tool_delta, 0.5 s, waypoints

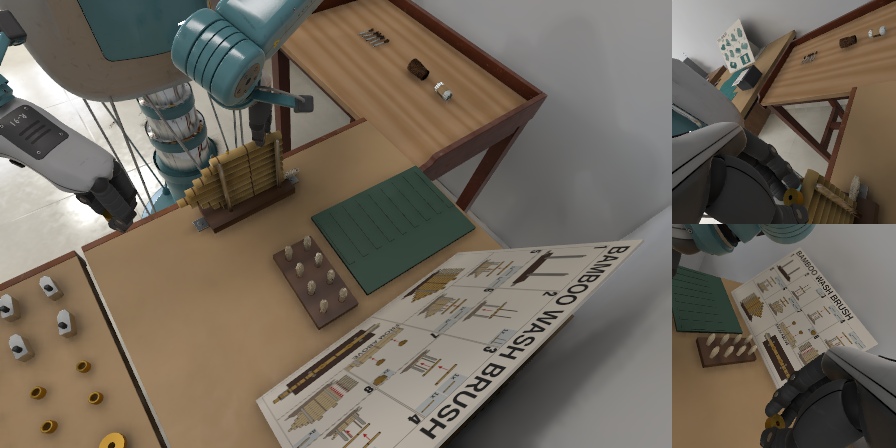R -221 366 242, 0 100 0, 92 0 -40, 10, tips 15 33 124, 24 57 126, 5 58 126. L -82 428 445, 1 100 0, 3 0 -100, 15, tips 16 -32 124, 23 -62 126, 6 -62 125. Base. Camera 586, 7 84 54, 100 -9 0

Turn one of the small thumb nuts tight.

R500500500500500500490t501510497i499495498m500496498 L500499500500500425501t500500500i500500500m500501500 B500500500
